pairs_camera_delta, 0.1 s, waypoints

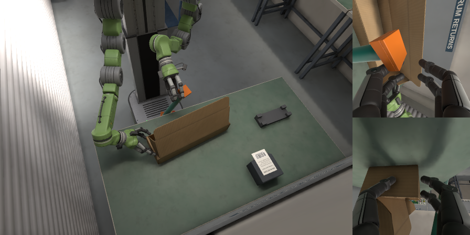R -143 117 1089, 67 15 72, -35 -80 49, 53, tips 19 -41 148, 18 28 148, -18 28 147, -18 -91 136. L 5 -93 971, 31 95 3, 21 -4 -98, 30, tips 18 23 146, 18 -23 146, -18 -23 147, -18 23 147. Base. Camera 1936, 4 -48 -88

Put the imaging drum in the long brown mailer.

R: position x=+2 y=+0 z=+14 rotation rx=+3.6 ry=-2.2 rz=+0.1 grip=+23 thumb thumb_x=+0 thumb_y=-14 thumb_z=-1 index index_x=+0 index_y=+23 index_z=+1 middle middle_x=+0 middle_y=+22 middle_z=+1 ring ring_x=+0 ring_y=+26 ring_z=+13 | L: position x=+6 y=+6 z=-7 rotation rx=-0.5 ry=-0.7 rz=+0.0 grip=-2 thumb thumb_x=+0 thumb_y=+0 thumb_z=+0 index index_x=+0 index_y=+2 index_z=+0 middle middle_x=+0 middle_y=+0 middle_z=+0 ring ring_x=+0 ring_y=+0 ring_z=+0 | base forward=+0 left=+0 turn_left=+0.0
